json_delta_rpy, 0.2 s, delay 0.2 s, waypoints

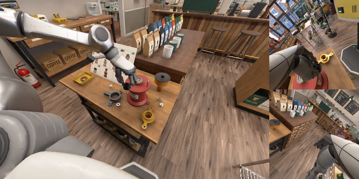R 405 -388 444, 0 0 -100, 100 0 0, 104, tips 9 -10 133, 25 112 135, 7 113 135, -11 113 131. L 440 224 211, 0 -1 -100, -9 100 -1, 16, tips 16 -34 133, 26 -67 135, 6 -66 134, -11 -46 61. Base. Head 25 45. Camera 126 34 546, 64 29 -71, 42 -91 0

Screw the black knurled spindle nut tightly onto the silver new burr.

{"right": {"position": {"x": 1.2, "y": -0.9, "z": -0.6}}, "left": {"position": {"x": 91.2, "y": -16.3, "z": 15.1}, "rotation": {"roll": -0.8, "pitch": 0.2, "yaw": 19.6}, "grip": 0.01, "thumb": {"thumb_x": 1.5, "thumb_y": -24.1, "thumb_z": -8.5}, "index": {"index_x": -2.4, "index_y": 13.7, "index_z": -5.0}, "middle": {"middle_x": 0.0, "middle_y": 11.9, "middle_z": -5.0}, "ring": {"ring_x": 0.0, "ring_y": -0.7, "ring_z": -0.2}}, "base": {"forward": -0.1, "left": 0.2, "turn_left": 0.0}}
